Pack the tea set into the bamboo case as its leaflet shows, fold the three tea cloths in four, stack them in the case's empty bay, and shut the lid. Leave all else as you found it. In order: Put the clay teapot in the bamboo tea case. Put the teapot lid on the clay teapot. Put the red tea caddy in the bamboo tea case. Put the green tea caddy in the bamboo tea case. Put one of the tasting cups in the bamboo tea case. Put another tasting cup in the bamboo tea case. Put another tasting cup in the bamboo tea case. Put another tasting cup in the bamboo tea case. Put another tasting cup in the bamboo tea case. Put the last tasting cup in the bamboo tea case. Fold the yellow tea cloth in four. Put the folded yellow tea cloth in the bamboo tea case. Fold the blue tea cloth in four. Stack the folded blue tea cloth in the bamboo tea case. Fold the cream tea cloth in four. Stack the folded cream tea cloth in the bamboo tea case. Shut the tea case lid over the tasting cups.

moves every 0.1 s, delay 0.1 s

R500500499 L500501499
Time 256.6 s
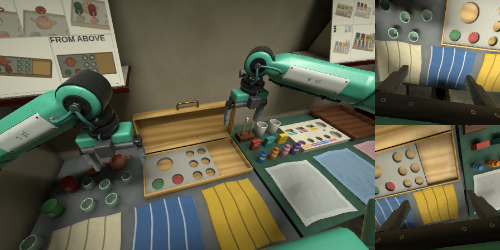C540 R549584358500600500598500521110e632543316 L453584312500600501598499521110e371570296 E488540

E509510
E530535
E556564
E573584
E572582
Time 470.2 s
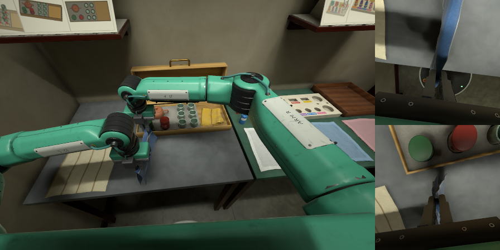C549 R452624354500600500600500507008e544562338 L456624311500600500600500507009e365584296 E497549

hold
hold
hold
R503502500499500502500 L504502499500500502500
R507505500499500504500 L508505499500500504500
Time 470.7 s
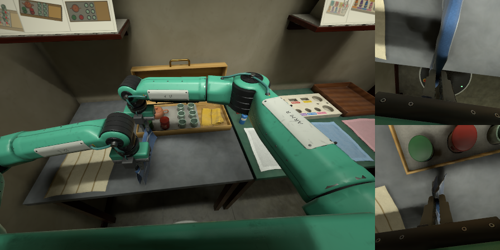C549 R452624354500600500600500507008e544562338 L456624311500600500600500507009e365584296 E497549

R513509500500500507500 L513508500499500507500e522498523
R516511500500500509500 L516511500499500509500e529490530
R517512500499500510500 L517512500499500510500e531486532
R517513500499500510500 L516513500500500510500e532486530
R516513500500500510500 L515514500500500510500e533486528
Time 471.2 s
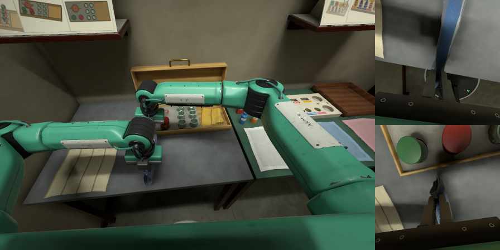C549 R459629355486599499599514506008e556567339 L462629311486599499599514507008e376581308 E497549

R516514499500500510500 L515514500500500510500e533486526
R516514500499500509500 L515514500499500509500e534487523
R516515500499500509500 L515514500499500509500e535486522
R515514500499500509500 L515514500499501509500e537484521
R515514500500500509500 L515514500500501509500e539485519
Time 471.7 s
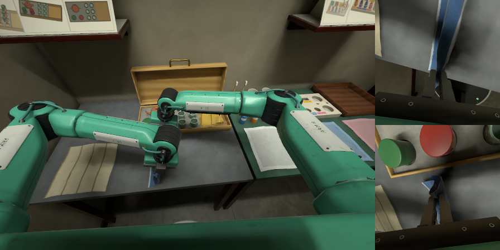C549 R467636355469595498595531506008e573575337 L470636312469595498595531507008e394575321 E497549

R515514500500500509500 L515513500500500509500e539485517
R516514500500500509500 L515513500499500508500e539484515
R516513500499500508500 L516513500499500508500e540485513
R517513500499500507500 L517513500500500507500e541489510
R517513500500499507500 L517512501500500507500e537497507
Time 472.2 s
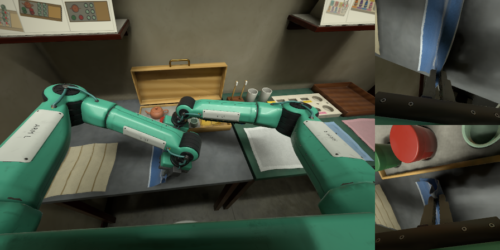C549 R475643356455589497589545506008e587584333 L478643312454589497589546506008e414567330 E497549

R517514500500500507500 L516513500500500506500e532505504
R517513501500500507500 L516513500500500506500e529507503
R517512500500500506500 L517512500500500506500e534502502
R518510500500500505500 L518510500500500505497e534494502
R518507500500500503500 L519508501500500503500e529494501
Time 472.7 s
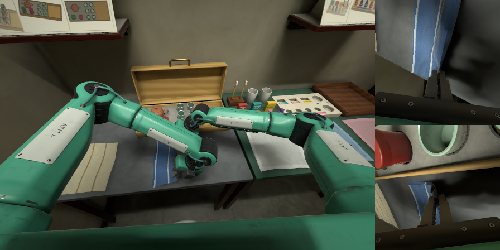C549 R483649356445583496583555506008e599591326 L487649313444583496583556506003e433567332 E497549

R516506500 L516506501
R511503501 L511503501500500500504
R506502500500500500500 L505501499
L502501499
hold
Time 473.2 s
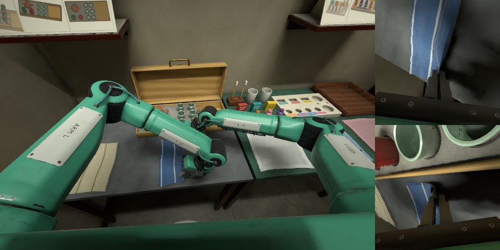C549 R490651357443582496582557506008e605591323 L493650314443582496582557506003e442566333 E497549

R499500500
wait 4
L499501499
R499501499 L498501499
hold
hold
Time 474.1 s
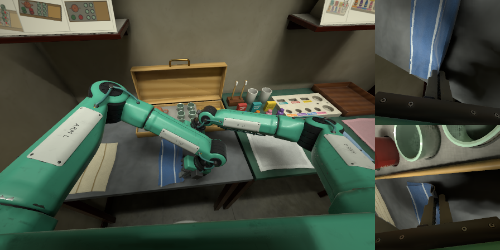C549 R489651357443582496582557506008e605591323 L493651314443582496582557506003e442566333 E497549

hold
R499499499 L500501499500500500510
R499498499500500500513 L500500499500500500518
R499497500 L499498499
R500496499500500500517 L500496499500500500508
R502493499 L501492500
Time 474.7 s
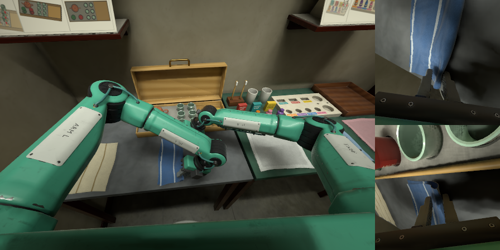C549 R489650357443582496582557506021e605591323 L493650314443582496582557506021e442566333 E497549

R503489499 L503489500
R505483500 L505484500
R505480499 L505480499e505479501
R505480499500500497500 L501480497500500497500e501469502
R503483498500500493500 L496482496501500493500
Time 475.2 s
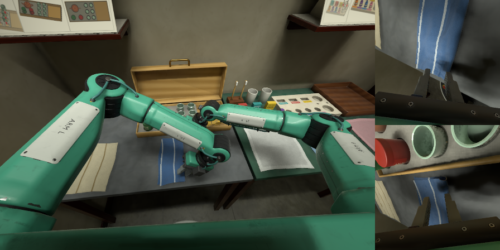C549 R491643357443582496582557506028e608588323 L495643314443582496582557506029e443561333 E497549

R501488498501500489500 L488485494501500489500
R498490499501500486500 L483487492500500486500
R498491499501500484500 L481488490500500484500
R499491498501500484503 L480488490501499484500
R499492498501502485500 L478488490501499485500
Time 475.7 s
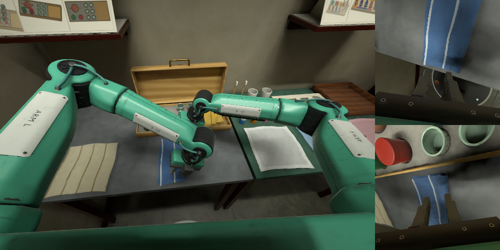C549 R492636357463593497593537506028e602579329 L488634310463593497593537506029e427551333 E497549

R498494497500505486508 L474490490501500487506
R496496497499508488500 L469491491501500489500
R496497496499510490506 L464492491500500490504
R497498496499511491500 L462492491500500491500
R497498496499511491505 L462492491500500491504e439495466
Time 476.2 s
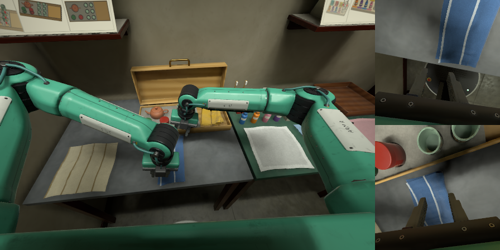C549 R491633355484599500599516494042e591571335 L472629306484599499599516507039e397548325 E497549

R496498496499511491500 L463492491500500491500e441493461
R496497496500511491503 L464492491500500492500e441497456
R497498496500509493500 L471494493501500493500e452499459
R498499497500507495500 L479496494500500495500
L490497497
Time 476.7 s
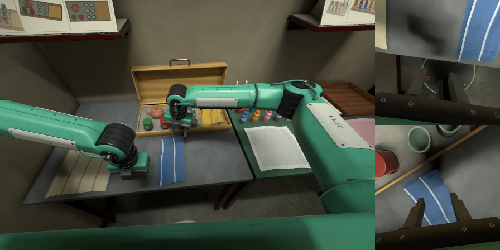C549 R489632354499600500597501476050e582567338 L455625302499600500600501506043e368547304 E497549

R501500499500501499500 L497500499500500500503
L500501500
hold
hold
hold
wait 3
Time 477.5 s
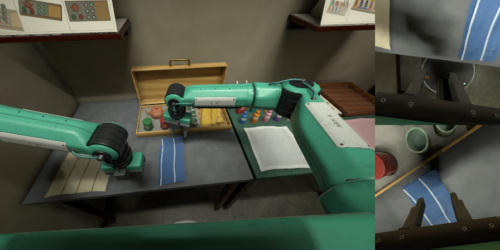C549 R489631354500600500597500474050e580567338 L453624302500600500600500506046e363546300 E497549

L501501499
R501501499
L501500499
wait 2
R500501497500504500500
R499502495500508500500
R498503492500513500500e499500500
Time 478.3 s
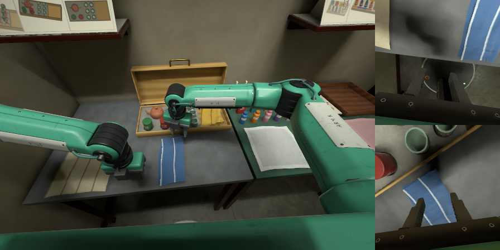C549 R489632354500600500596500474050e580567338 L453624302500600500600500506046e363546300 E497549

R498503491500517500500e499500500
R497503490500519500500e498502500
R497504490500519500500e498504500
R497504490500519500500
R498505490500519500500
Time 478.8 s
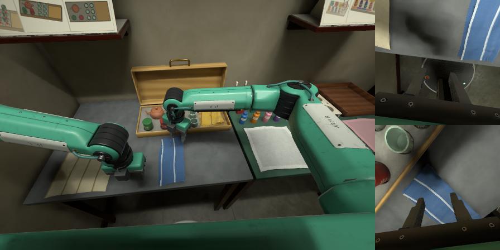C549 R488633349500600500584500446050e579568338 L453624302500600500600500506046e364547300 E497549

R498504490500519500500
R498504490500519500500
R497504490500519501500
R496505489501519501500
R495507488501519500500
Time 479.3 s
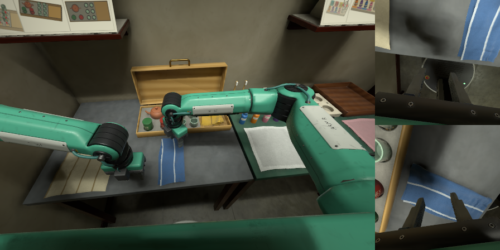C549 R486635345500600500561500420050e579571338 L453624302500600500600500506046e364547300 E497549

R495509487500519500500
R494510486500519500500
R494510486500519500500
R493511486500519500500
R494511486500518500500
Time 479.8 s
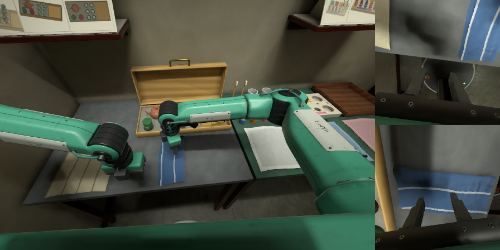C549 R483639338500600500530500405050e576575337 L453624302500600500600500506046e364547300 E497549

R495508489500515500500
R497506492500511500500
R498504495
R500502497
hold
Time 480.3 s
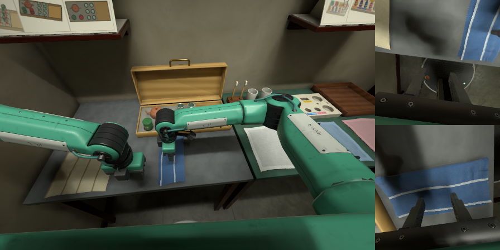C549 R481643334500600500507500400050e573579337 L453624302500600500600500506046e364547300 E497549

hold
R501505500500500500504
R501511500
R502517500
R502521500
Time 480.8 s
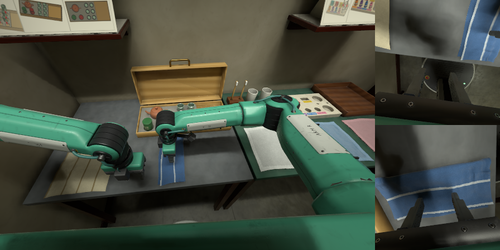C549 R481646334500600500507500400054e573580336 L453624302500600500600500506046e364547300 E497549

R502520500
R501515499
R500510499
R500506499
hold
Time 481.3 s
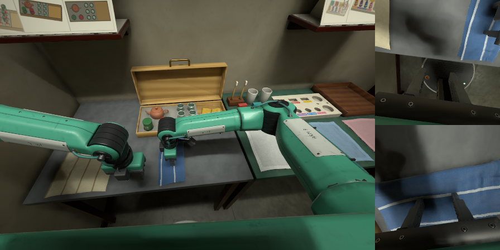C549 R481653334500600500507500400054e573584335 L453624302500600500600500506046e364547300 E497549

hold
hold
R501503499500500500493
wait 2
R501503499500501500493
hold
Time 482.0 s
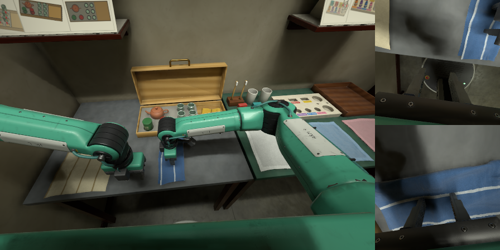C549 R482653334500600500507500400040e573584335 L453624302500600500600500506046e364547300 E497549

R501503499500500500500
R501503500500500500493
hold
R501503499500500500494
hold
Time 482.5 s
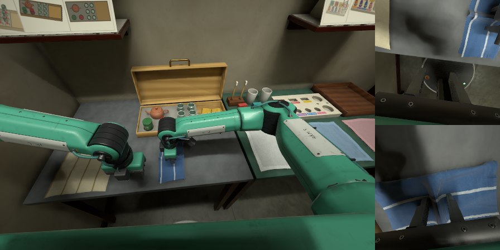C549 R482653334500600500507500400027e573584335 L453624302500600500600500506046e364547300 E497549

R501503499500500500497
hold
R501503499500500500493
hold
R501503499500500500496
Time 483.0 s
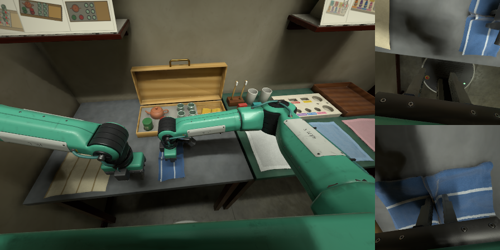C549 R482653334500600500507500400018e574584335 L453624302500600500600500506046e364547300 E497549

hold
R500503499500500500497
hold
R501503499500500500496
hold
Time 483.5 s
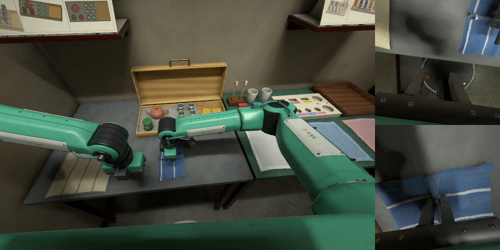C549 R481653334500600500507500400007e573584335 L453624302500600500600500506046e363547300 E497549

R501503499500500500497
hold
hold
hold
R501503498500500500497
R501500498
